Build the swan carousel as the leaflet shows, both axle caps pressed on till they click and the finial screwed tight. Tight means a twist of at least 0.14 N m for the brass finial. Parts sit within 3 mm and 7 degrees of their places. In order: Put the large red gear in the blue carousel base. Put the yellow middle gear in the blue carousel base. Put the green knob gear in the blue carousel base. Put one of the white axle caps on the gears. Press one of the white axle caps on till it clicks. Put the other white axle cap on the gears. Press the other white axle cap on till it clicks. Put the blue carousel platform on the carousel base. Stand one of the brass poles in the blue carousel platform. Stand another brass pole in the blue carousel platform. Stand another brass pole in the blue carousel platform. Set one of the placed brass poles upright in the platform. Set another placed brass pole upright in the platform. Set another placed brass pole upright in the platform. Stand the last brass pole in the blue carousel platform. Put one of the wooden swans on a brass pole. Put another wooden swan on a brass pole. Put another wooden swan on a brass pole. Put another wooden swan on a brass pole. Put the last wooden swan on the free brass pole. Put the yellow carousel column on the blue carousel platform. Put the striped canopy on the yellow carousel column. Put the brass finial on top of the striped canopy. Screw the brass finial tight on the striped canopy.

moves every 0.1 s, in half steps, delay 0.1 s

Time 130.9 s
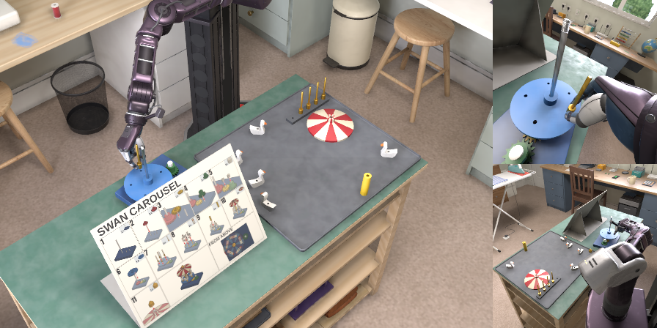C547 R421827548526593474434498424003t513528604i514551605m506538554r492536548l482535544e434765641

hold
hold
R502502502507500493500
R502506502512500488500
R504508501508500488500
R505506503
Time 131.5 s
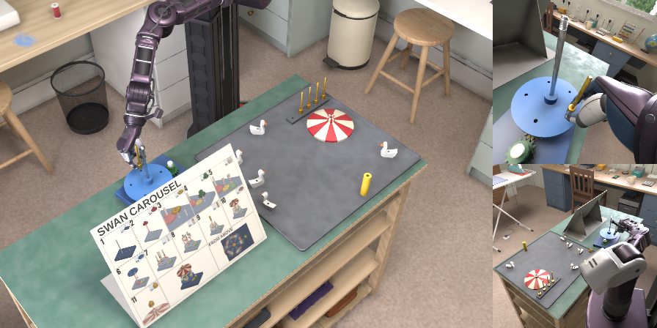C547 R421828549530593478434504425003t513528604i514551605m506538554r492536548l482535544e434768641

R503506504
R503506504
R504506501
R504502501
hold
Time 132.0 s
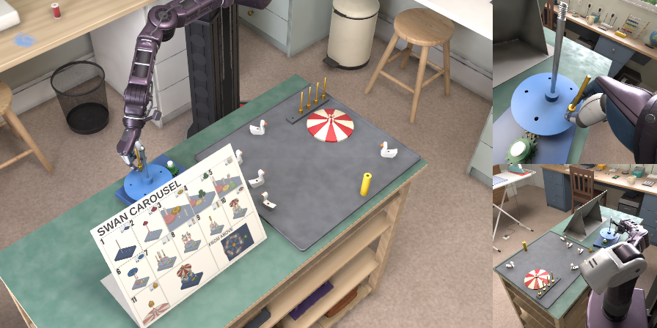C547 R421830549532592479435506425003t513528604i514551605m506538554r492536548l482535544e435770640

hold
R502504502500498500500
R502508500500496500500
hold
hold
